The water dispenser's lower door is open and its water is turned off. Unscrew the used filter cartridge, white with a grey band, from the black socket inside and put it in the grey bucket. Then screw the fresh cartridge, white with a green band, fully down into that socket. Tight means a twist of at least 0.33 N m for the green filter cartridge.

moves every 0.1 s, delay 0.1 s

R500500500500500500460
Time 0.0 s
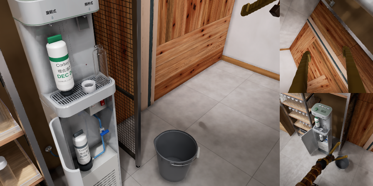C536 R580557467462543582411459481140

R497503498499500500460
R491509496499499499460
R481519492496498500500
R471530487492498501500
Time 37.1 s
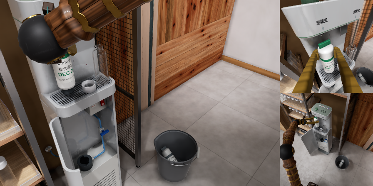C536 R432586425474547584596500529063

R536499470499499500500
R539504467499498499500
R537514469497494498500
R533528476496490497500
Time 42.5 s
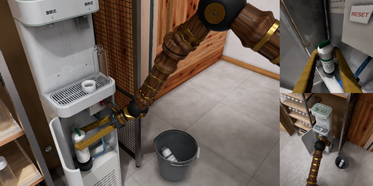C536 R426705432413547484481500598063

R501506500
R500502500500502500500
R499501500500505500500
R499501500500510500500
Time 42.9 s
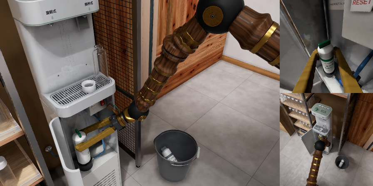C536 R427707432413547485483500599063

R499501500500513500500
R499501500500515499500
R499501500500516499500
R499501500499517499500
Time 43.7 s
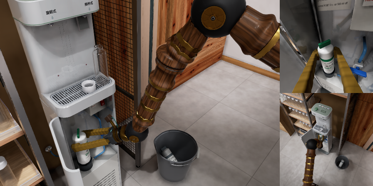C536 R427707433416546528530498595063

R499501500498517500500
R499501500498516500500
R499501500498514500500
R499501500498510500500
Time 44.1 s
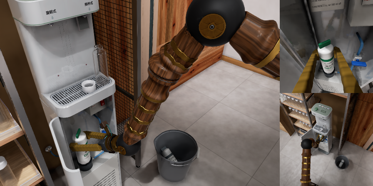C536 R427707433426547548554498584063

R499501499498506501500
hold
R499501499
hold
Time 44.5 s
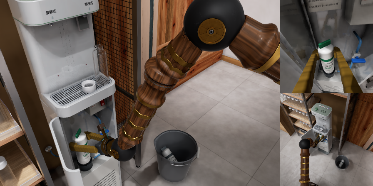C536 R427707433430547554560498580063

hold
R499502499498500501517
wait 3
R500500500499500500500
hold
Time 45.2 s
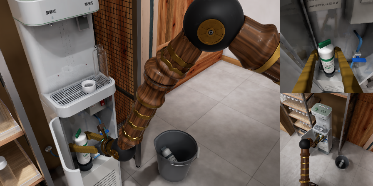C536 R427708433430547553560499580076

R500499500500498500500
R499500500500494500500
R499500500500489500500
R499499499500483501500
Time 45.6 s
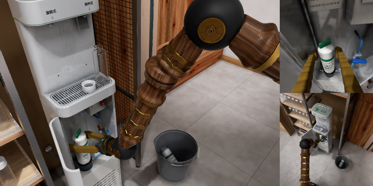C536 R426708433428547551557499582080

R499499499499479501500
R499499499499477500500
R499499498500476500500
R500500498499476500500
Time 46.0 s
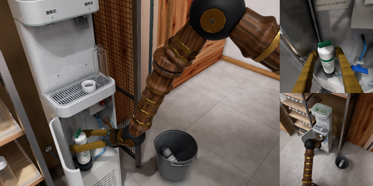C536 R426707433417547529532499595080

R500500499499477500500
R500499499499479500500
R500499499499484500500
R501499500499490500500
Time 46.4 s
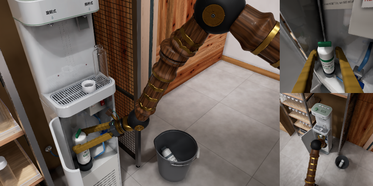C536 R426707432412548501501499600080

hold
R500500500500498501500
hold
R500500500500500500500
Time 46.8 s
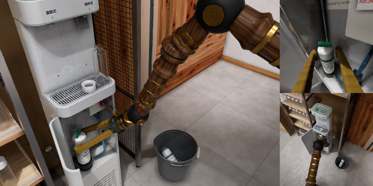C536 R426707432412547493492500600080

R500499500
hold
R500499500500500500460
R500500500500500500460
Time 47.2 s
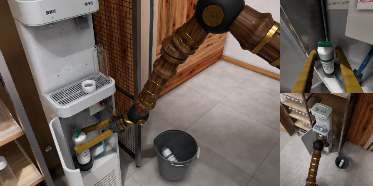C536 R426707432412547493491500600080

R500500500500500500460
hold
hold
R500499500500500500460
R500499500500500500460
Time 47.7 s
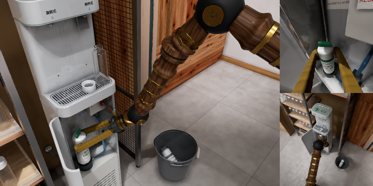C536 R426707432412547493491500600065

R500499500500500500490
R500499500500500500490
R500499500500500500490
R500499501500501500500
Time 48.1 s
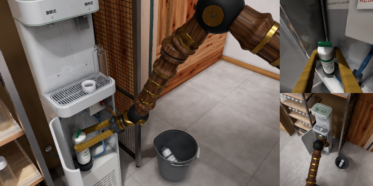C536 R426707432412547493491500600063

R500499501500504500500
R500499501500508500500
R500499501500512500500
R500499502500516500500
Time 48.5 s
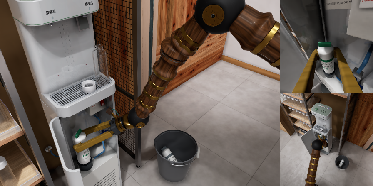C536 R426707432412547501501499600063

R500500502499518500500
R500500501499518500500
R500500501499518500500
R500500501498518500500
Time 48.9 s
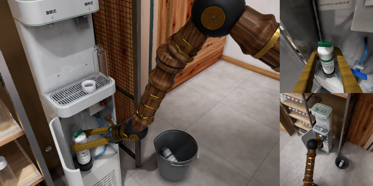C536 R426707433415547525528498596063

R500500501498518501500
R500500501498518501500
R500500501498518501500
R500500501498516501500
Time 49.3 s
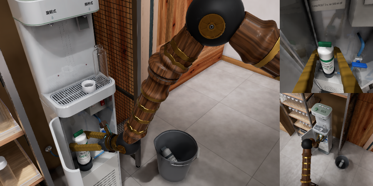C536 R426707434426547547553497585063

R500500500498511502500
R500500500498506502500
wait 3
R500500500499504501527
hold
hold
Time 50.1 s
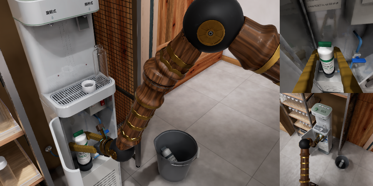C536 R426707434431547555562498579063

hold
hold
hold
hold
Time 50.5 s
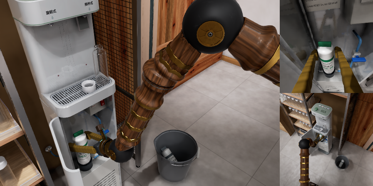C536 R426708434432547556564499577078

hold
hold
hold
R502498498
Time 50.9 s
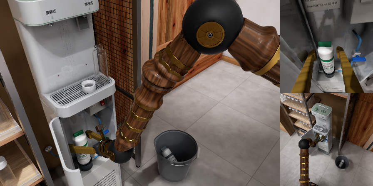C536 R426708434433547557564499577090

R507495494
R515489487
R525482478
R532477472
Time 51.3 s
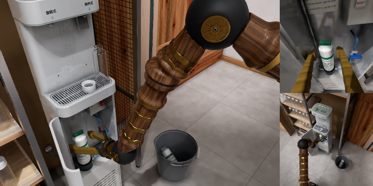C536 R431704429433547557564499577090

R535475470
R535474469
R534475470
R529479474
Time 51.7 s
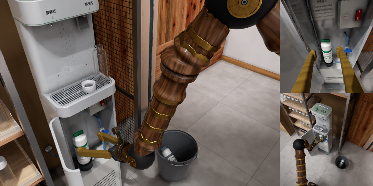C536 R447693416432547557564500577090

R520485482
R512491490
hold
hold
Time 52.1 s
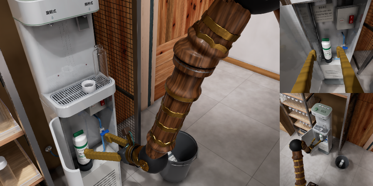C536 R455687410433547557564499577090

hold
hold
hold
hold
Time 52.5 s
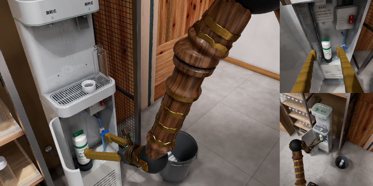C536 R455688410433547557564499576090

hold
hold
hold
hold
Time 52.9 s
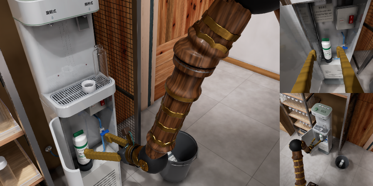C536 R455687410433547557564499576090

done
